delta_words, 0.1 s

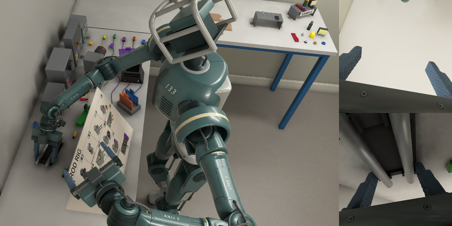R -401 1205 707, -13 84 -53, 97 0 -24, 65. L -148 768 447, -55 24 80, -75 28 -60, 110. Base. Camera 1226, 8 77 63, 100 -10 0

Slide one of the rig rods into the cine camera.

R right 0 tipaway 0 open 16 L right 0 B500500500
